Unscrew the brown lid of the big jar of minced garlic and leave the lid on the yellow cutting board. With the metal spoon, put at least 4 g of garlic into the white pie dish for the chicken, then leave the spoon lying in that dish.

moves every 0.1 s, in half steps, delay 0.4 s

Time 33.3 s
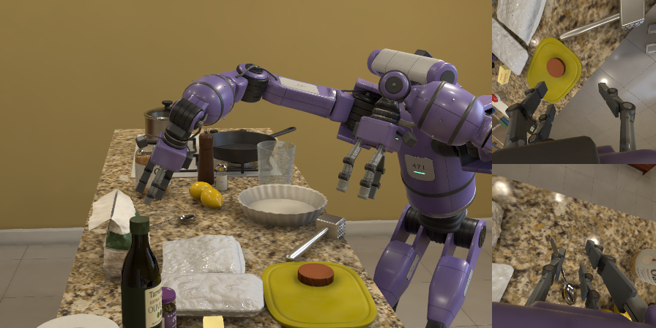C516 R439639660461591514493482598035e504574725 L570615604473594478554533577096e660590592

R501510487495474474500
R502520491496474476500
R501528496498476478500
R501532496499482482500
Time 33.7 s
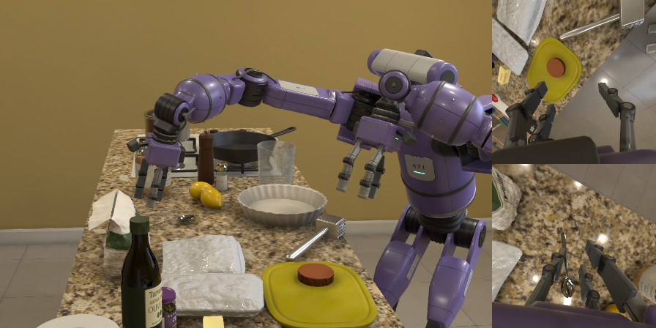C516 R440640657480598505468489594035e504578720 L570615604473594478554533577096e659590592

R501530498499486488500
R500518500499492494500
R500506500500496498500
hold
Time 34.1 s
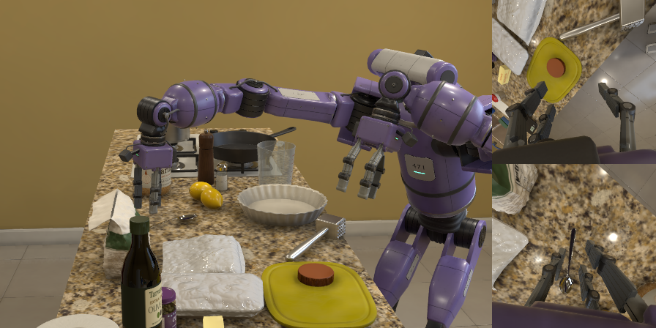C516 R440645655496600501452497588035e504583714 L570615604473594478554533577096e660590592

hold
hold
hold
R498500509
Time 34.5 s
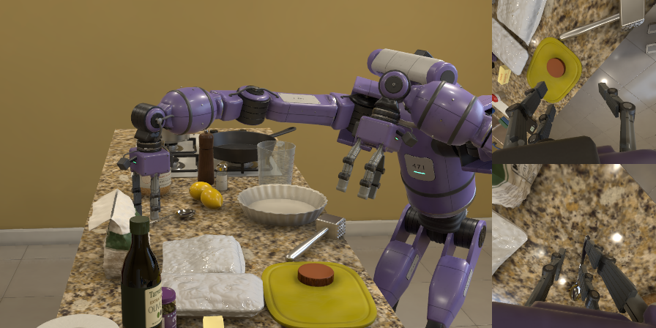C516 R440648655500600500447500585035e505588709 L570615604473594478554533577096e660590592

R495500522500498500500
R492500539500496500500
R490500550500494500500
R490500556500494500500
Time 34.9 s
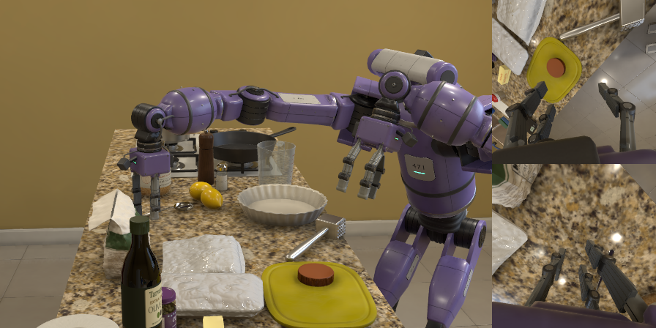C516 R440649655500600500447500585035e505588709 L570615604473594478554533577096e660590592

R491500552500494498500
R493500537500496498500
R495500522500498500500
R498500509
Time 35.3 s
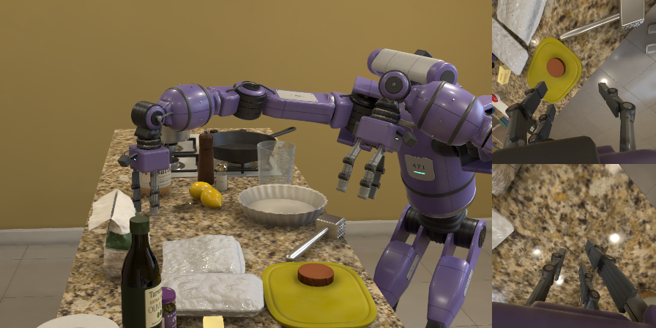C516 R438649664500600500444499583035e503586718 L570615604473594478554533577096e660590592

hold
hold
R500500506498502499500
R498498515493504496500
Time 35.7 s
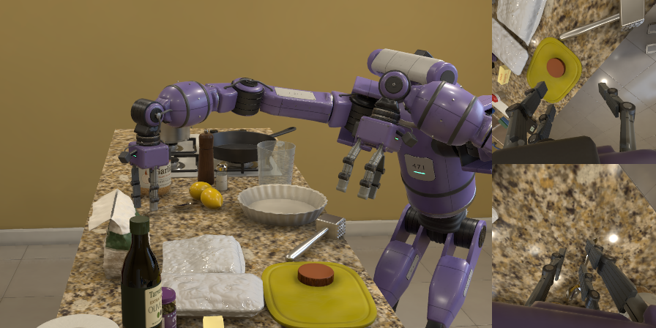C516 R437649672500600500442500581035e501585726 L570615604473594478554533577096e660590592

R496496526486510493500
R494494534481514490500
R495494536481514490500
R496496532483512492500
R497498521490508494500
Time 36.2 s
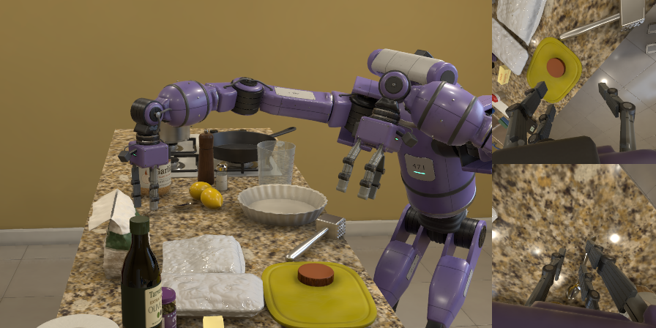C516 R437648674502600496444504583035e500585732 L570615604473594478554533577096e660590592

R499498511495504495500
hold
hold
R500500500
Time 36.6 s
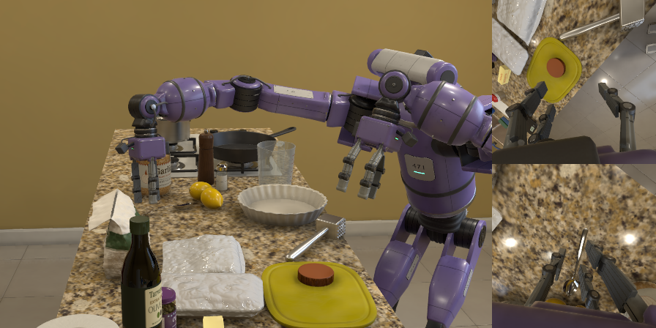C516 R436647681507598483453518586035e500585740 L570615604473594478554533577096e660590592

hold
R500502500
R500506500
R500512500
R501520498
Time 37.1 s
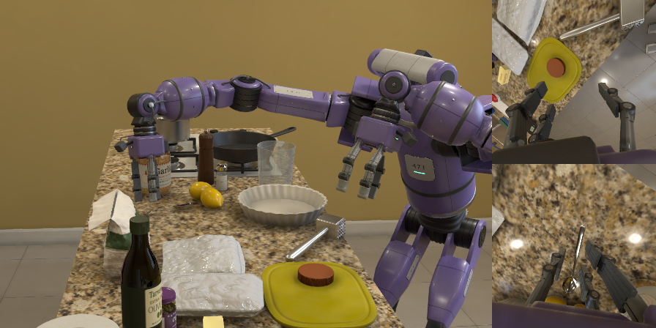C516 R436647682508598481455521587035e500585742 L570615604473594478554533577096e659590592

R501526498
R500528498
R500526500
R500518500e502498501
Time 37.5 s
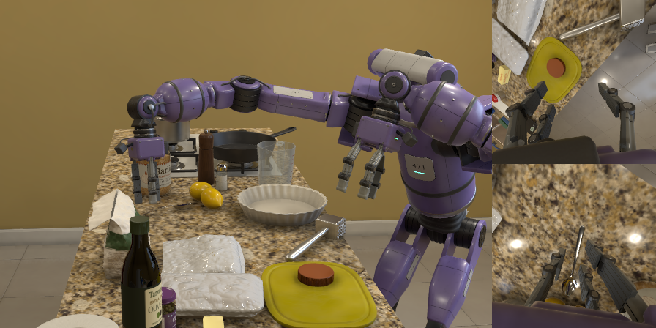C516 R436649682508598481455521587035e500586742 L570615604473594478554533577096e660590592

R500510500
R500504500
hold
hold
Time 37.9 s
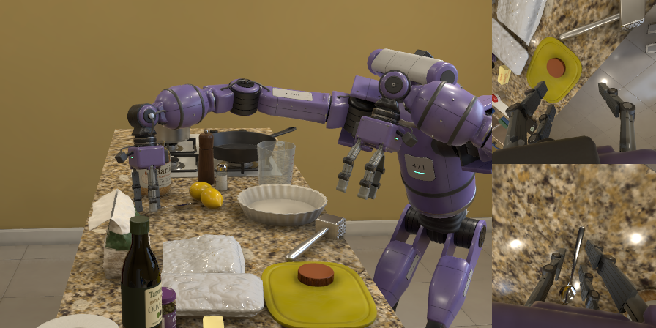C516 R436655682509598481454521587035e500588742 L570615604473594478554533577096e660590592

R500506500
R500508500500500500466
R500510500
hold
hold
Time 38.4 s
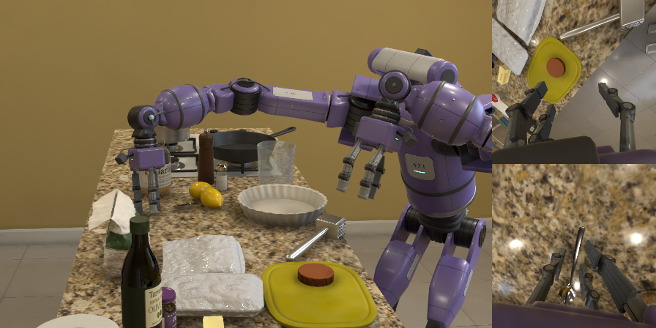C516 R436656682509598481454521587035e500587741 L570615604473594478554533577096e660590592

R501508498
hold
R500502498498502500500
R500502500
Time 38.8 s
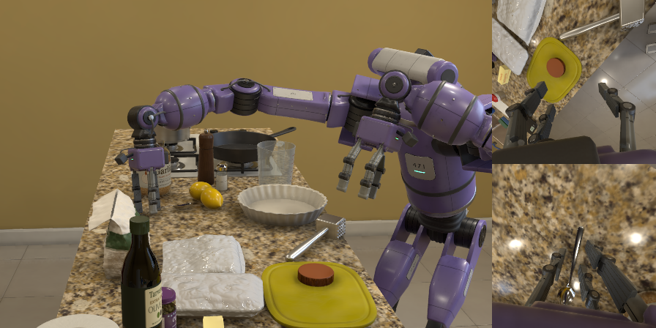C516 R436656682509598482454520587034e500588741 L570615604473594478554533577096e660590592

hold
hold
R500494500
R502484501
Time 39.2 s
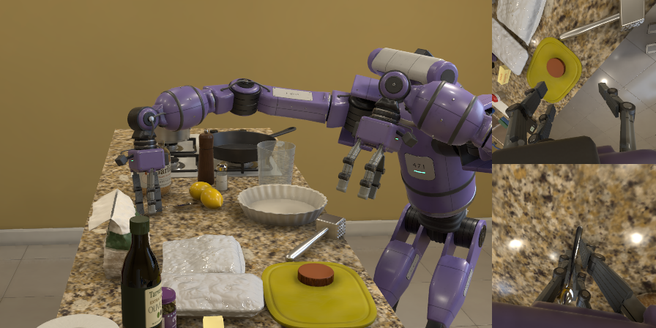C516 R436657682509598481455521587009e499588741 L570615604473594478554533577096e660590592

R505466505
R510450506
R516442506
R517442508
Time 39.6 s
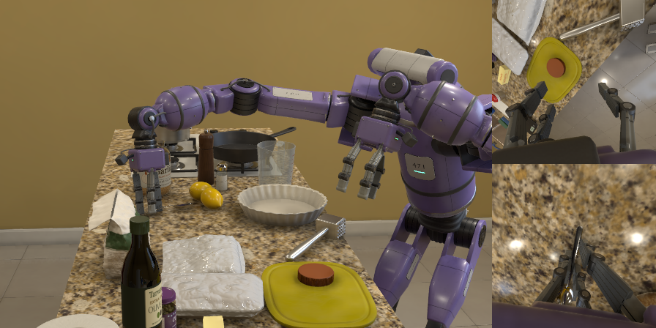C516 R436656682508598481455521587009e500588742 L569615604473594478554533577096e660590592

R515456509
R508472506
R504488501
hold
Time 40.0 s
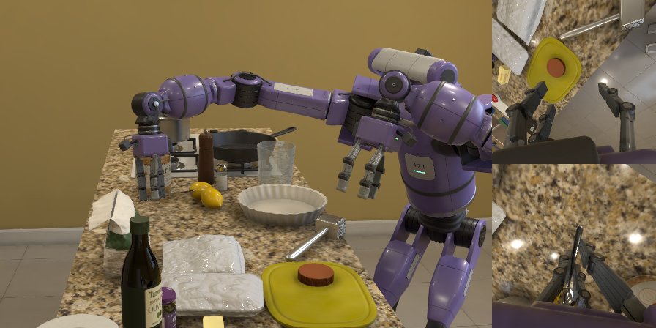C516 R439645683508598481455521587009e500583746 L570615604473594478554533577096e660590592

hold
hold
R498490507499498502500
R495474514496494507500
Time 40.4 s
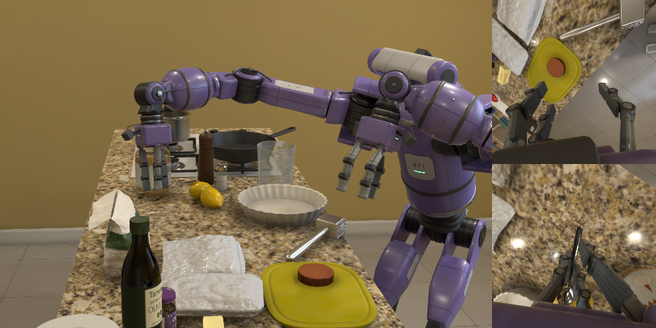C516 R440639684508598481455521587009e501580749 L570615604473594478554533577096e660590592

R492452525491492515500
R491436535487488520500
R489420544483484521500
R487412547483482523500
R485408547482482525500
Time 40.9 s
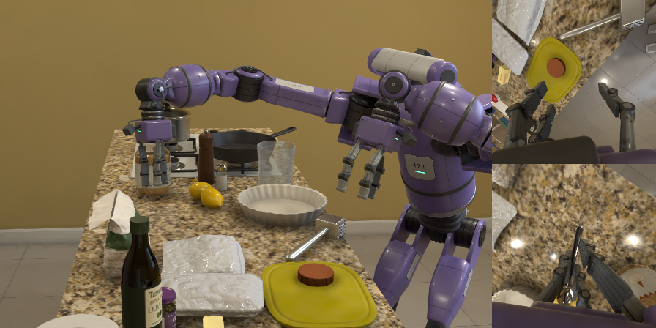C516 R439636686505598479451521585009e502579751 L569615604473594478554533577096e660590592

R485408547482484527500
R485410547482484525500
R485414547482482525500
R486426541482482525500
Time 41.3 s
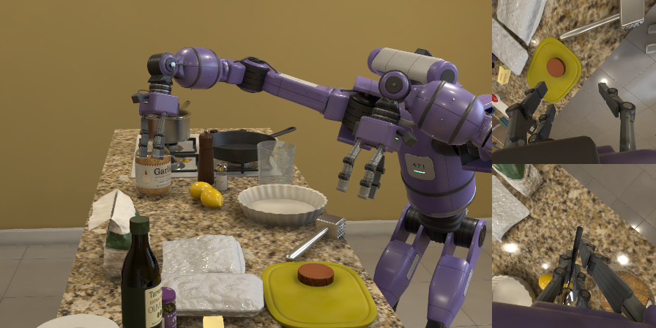C516 R437617696490594466438521575009e506575767 L570615604473594478554533577096e660590592

R486442533482482525500e521508542
R486462524482482525500
R486476518479482524500
R486486516479482524500
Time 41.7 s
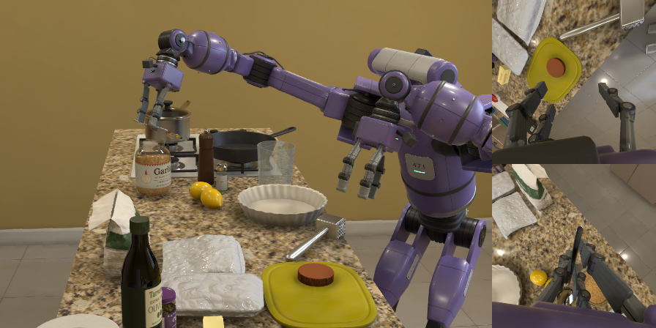C516 R434598706477584451424516564009e512573781 L570615604473594478554533577096e660590592

R487488514481482523500
R488490511483484523500
R488492511485484520500
R492494508487488514500
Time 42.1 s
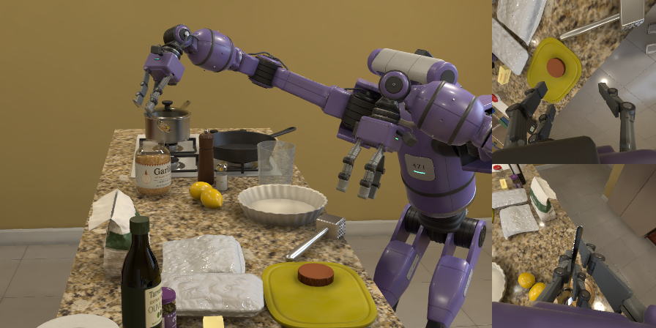C516 R430590712470571436414509550009e517575790 L570615604473594478554533577096e660590592

R495496505492494508500
R499498502
hold
R500500500500498500500
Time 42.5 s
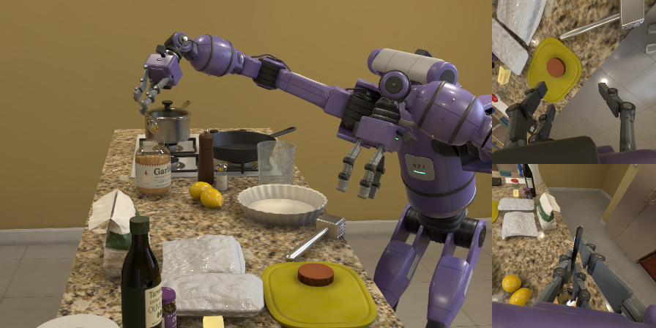C516 R428588714468556424408499538009e520577795 L570615604473594478554533577096e660590592

R500500500
R500500500500500500500
hold
hold
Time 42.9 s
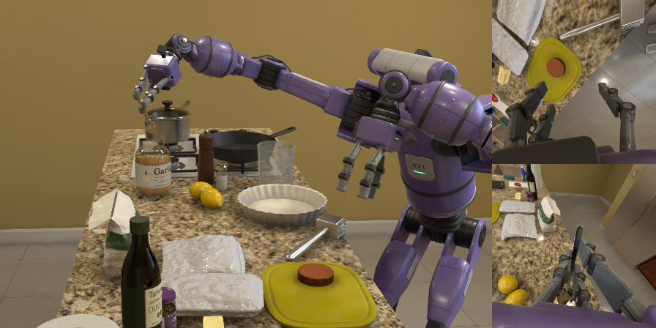C516 R428587715468554422407498536009e521578796 L570615604473594478554533577096e660590592

R500504502498500500500
R501512504494500501500
R502520510488500503500
R503528514485500504500
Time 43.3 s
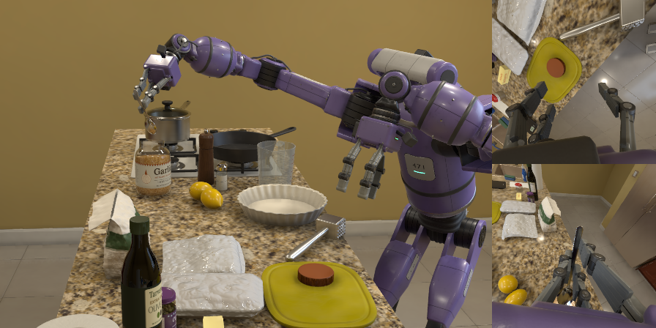C516 R428587715468554422407498536009e521578796 L570615604473594478554533577096e660590592

R504534517481500505500
R506536517479500505500
R504534517477500506500
R504532517477500506500e517552525
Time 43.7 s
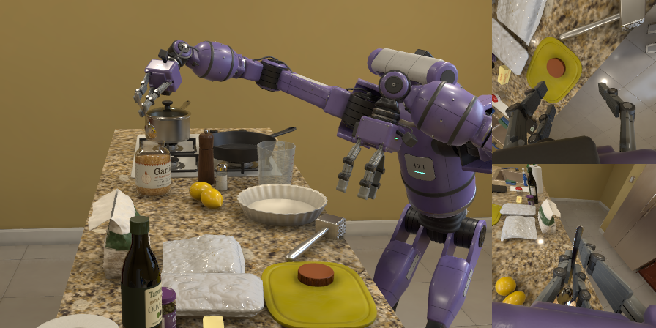C516 R428592717467547418407499537009e524580800 L570615604473594478554533577096e660590592

R504532515479500505500e511552518
R503532514481498505500e509538512
R503532514483500504500e509526510
R503530512486500503500e508518508
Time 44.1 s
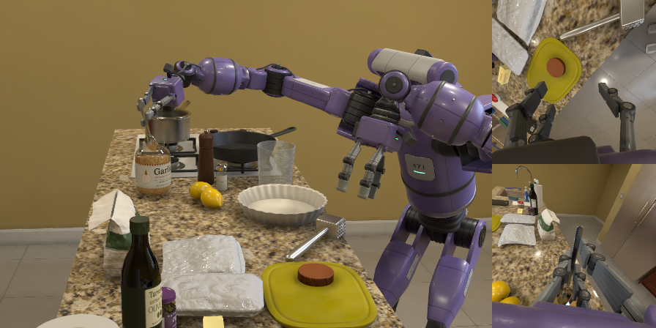C516 R429598720465532412407500537009e528586805 L570615604473594478554533577096e660590592

R504528509e506508507 Le500498498
R504524507502500500500e503498503
R501518504510500498500e500486500
R500512500517500496500e495466495
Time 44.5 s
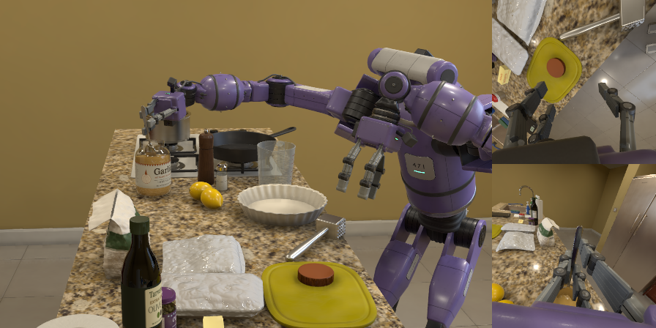C516 R430606723464517408407502536009e530595809 L570615604473594478554533577096e660590592

R500512502525500494500
R500510500527500493500
R499506496525500494500
R499504494525500494500
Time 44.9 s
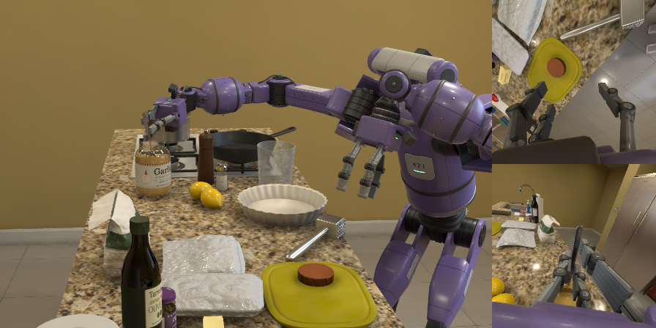C516 R430611724465522409407501536009e531593809 L570615604473594478554533577096e660589592

R498498490527500493500
R497492486527500493500
R495488481525500494500
R494486477525500494500
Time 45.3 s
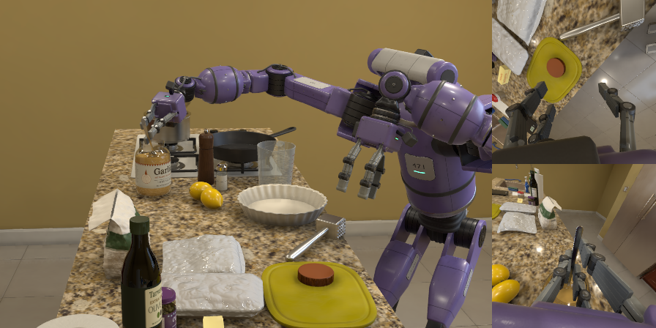C516 R430612724466540414407499536009e530585807 L570615604473594478554533577096e660589592

R494486475525500494500
R493486473523500494500
R493484473521500495500
R492482477517502496500
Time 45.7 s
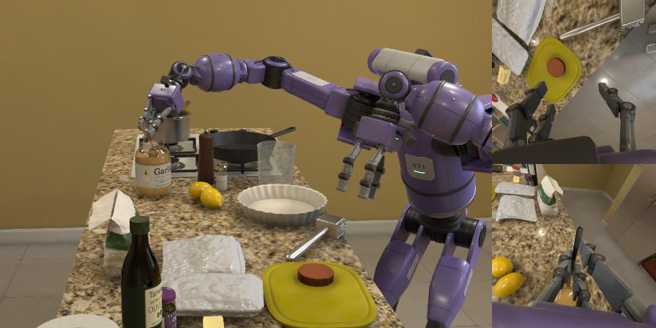C516 R429610720470560426407497536009e525576800 L570615604473594478554533577096e660589592

R495478481510502498500
R496476483504500499500
R497474486504500499500
R497476486510500498500
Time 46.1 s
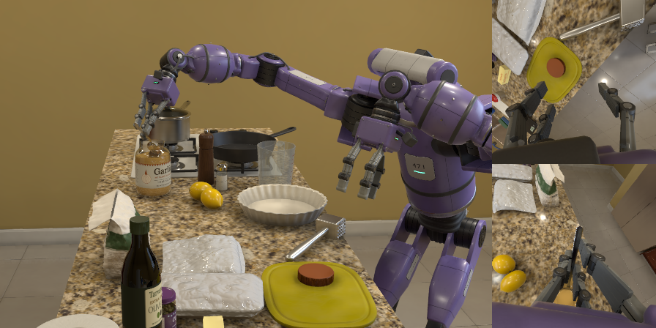C516 R428607715473572436406496535009e520574793 L570615604473594478554533577096e660589592

R497484486517500496500
R496494485523500494500
R496504483527500493500
R496512485529500493500
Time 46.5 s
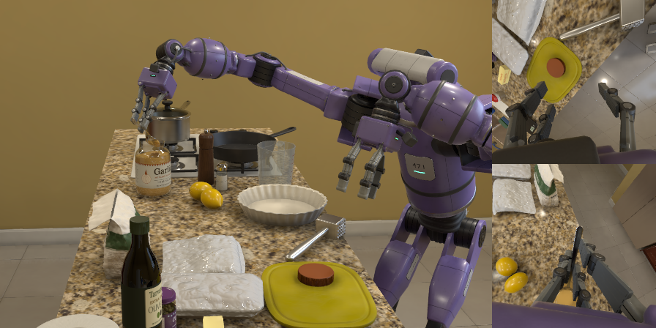C516 R427602711473575440407495536009e516574788 L570615604473594478554533577096e660589592

R497518486531500492500
R497518488531500492500
R498520490531500492500
R498520492533500492500
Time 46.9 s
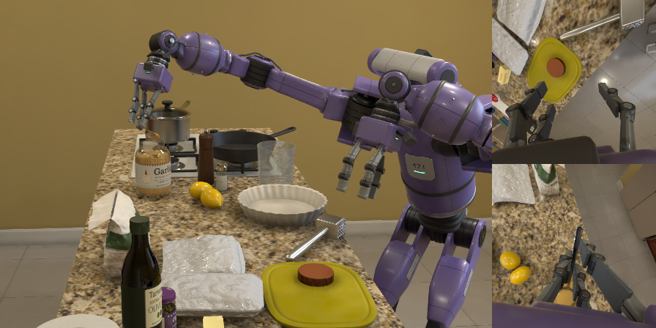C516 R426601708478586455406494534009e510574777 L570615604473594478554533577096e660589592

R498518492531500492500e491488426
R499516494526500495500e492490438
R500510498520500497500e499496455
R500508500512498497500
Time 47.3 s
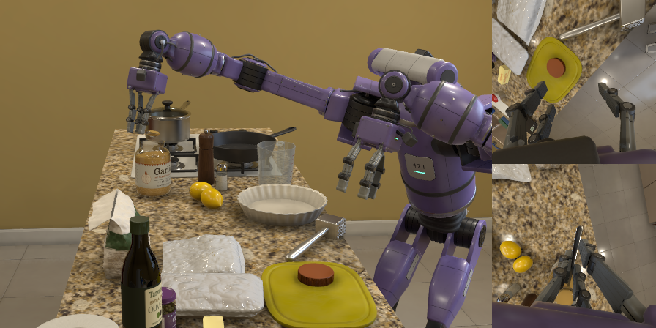C516 R425605706484596476406493533009e505574762 L570615604473594478554533577096e660589592

R500502500506500499500
R500502500
hold
hold
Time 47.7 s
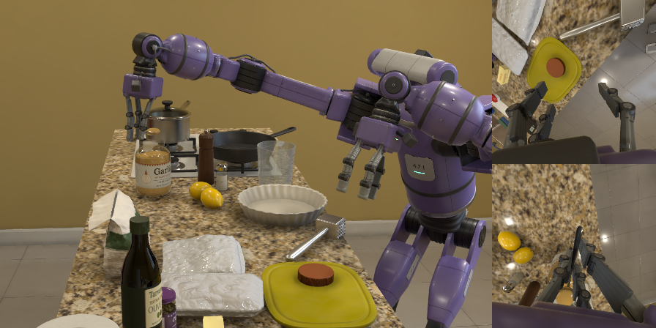C516 R425608705488599493405491531009e503572748 L570615604473594478554533577096e660589592

hold
hold
hold
hold
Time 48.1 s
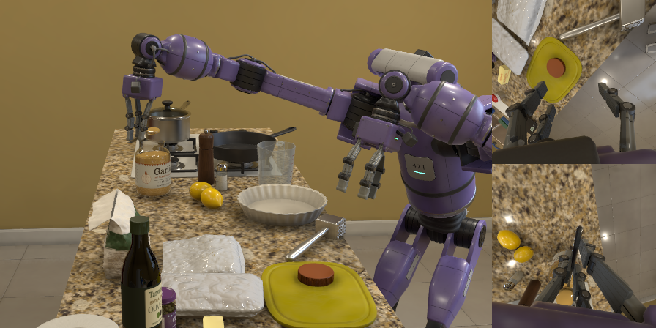C516 R425609705489599495405491531009e503572746 L570615604473594478554533577096e660589592

R507502496
R518502489502500500500
R532502479504500499500
R544504470505500497500
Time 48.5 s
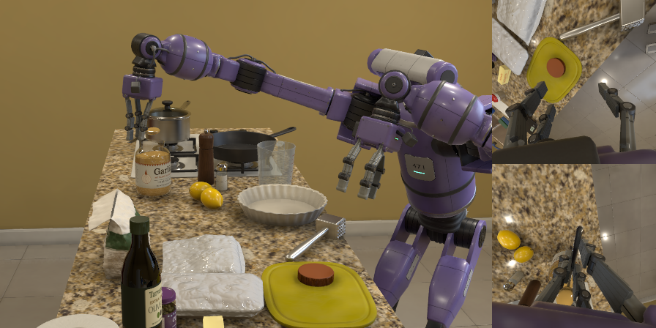C516 R425609705489599495405491531009e503572746 L570615604473594478554533577096e660589592

R555506465507500496500
R562506461507500496500
R564506461505500497500
R567508462503500495500
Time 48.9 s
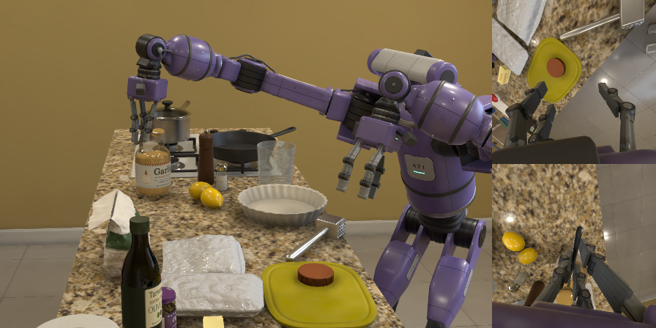C516 R430609701489599497405490531009e503572749 L570615604473594478554533577096e660589592

R570510466500498494500
R570512468500496492500
R571514469498496490500
R573516469495496489500
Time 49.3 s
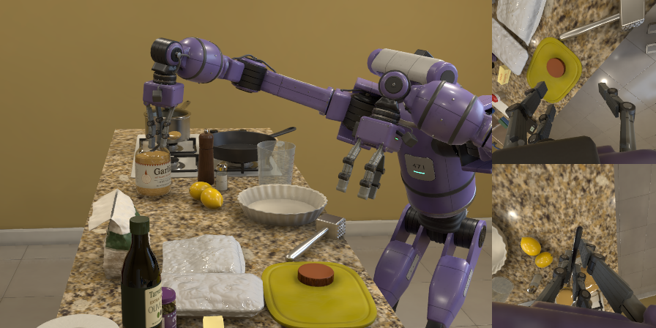C516 R444611693491600502405490531009e503572752 L570615604473594478554533577096e660589592

R575516470493496489500e504494515
R575516470493496489500e503496514
R575514470493496489500e500502508
R573516469495496489500e501500504
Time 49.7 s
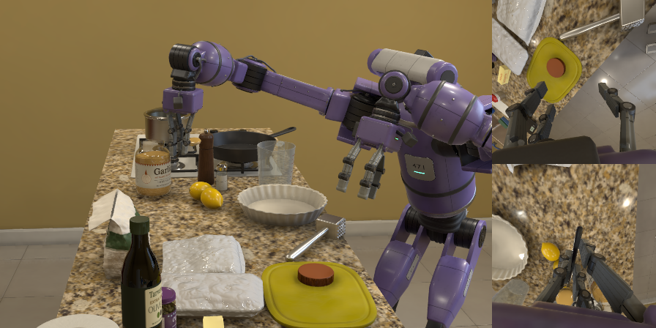C516 R461615684497600500404497528009e504573756 L570615604473594478554533577096e660589592

R573516469495496489500e500500502
R574514468493496489500
R573514471493496489500
R573516471493496489500
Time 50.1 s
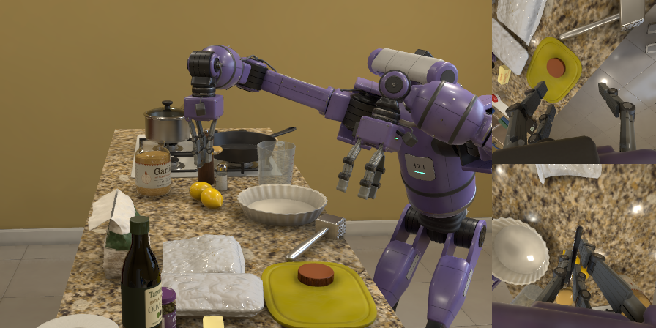C516 R478618678503600496403504525009e504573758 L570615604473594478554533577096e660589592

R573516471493496489500
R571514471495496489500
R563510473492494485500
R554506478490492484500
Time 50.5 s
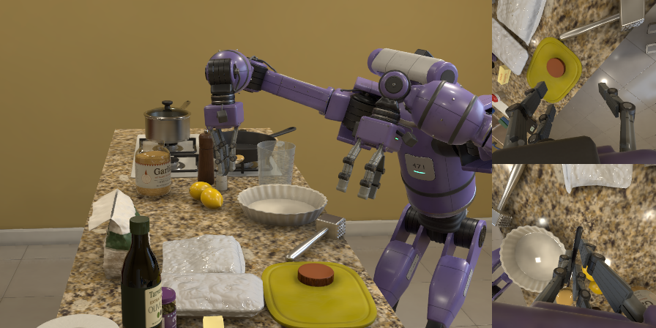C516 R495622671511599491403512522009e504574758 L570615604473594478554533577096e660589592

R538502488489490480500
R523496494485490475500
R512490497482488471500
R504486501482486471500
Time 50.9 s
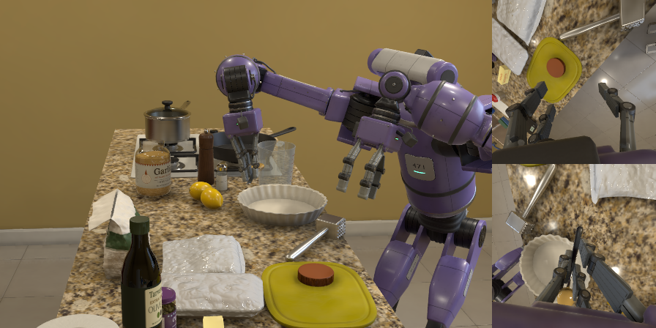C516 R508624666519597487404521518009e504574757 L570615604473594478554533577096e660589592

R503486503482486471500
R505488503482486471500
R503488503482486470500
R501486504482488470500e500502502
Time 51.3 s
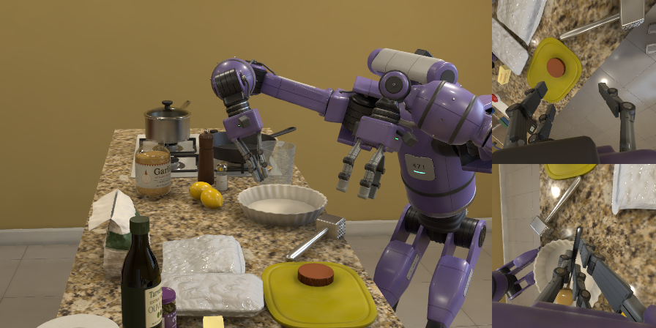C516 R513623665539590479409541505009e504576760 L570615604473594478554533577096e660589592

R501486504482488471500e500502498
R503486503482486471500e496510493
R501488506484486471500e493518487
R500488506484486471500
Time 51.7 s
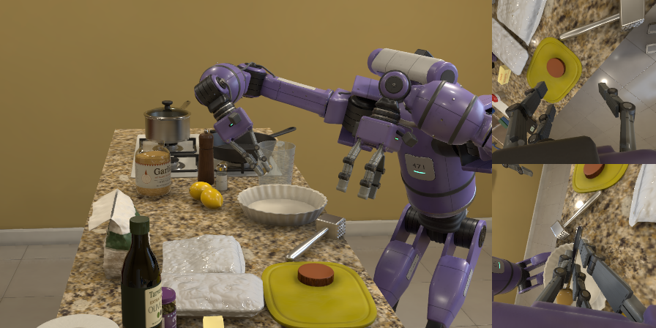C516 R513620665560575472421560489009e504578762 L570615604473594478554533577096e660589592

R500488506482486471500
R500488506482486471500
R498490507482486471500
R496490507482486471500
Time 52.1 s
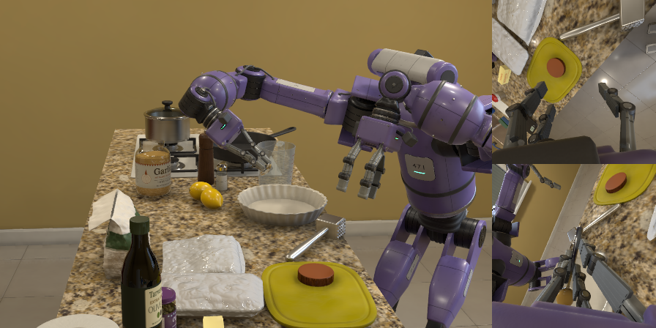C516 R514617666578555470437573472009e503580761 L570615604473594478554533577096e660589592

R497490505482486471500
R497490505485488473500
R497492505488490478500
R497496505492492485500
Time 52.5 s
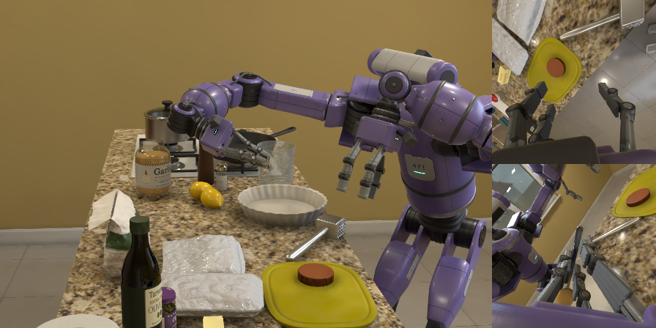C516 R513615668591533473458579456009e501585757 L570615604473594478554533577096e660589592

R499498504496496491500
R500510500497498497500
R500574500e496524485
R500630500e496542476
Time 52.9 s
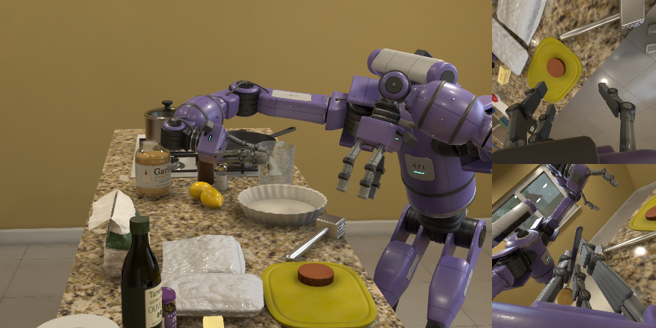C516 R512613669597513478477580444009e500591751 L570615604473594478554533577096e660589592

R500598500
R500534500
hold
hold
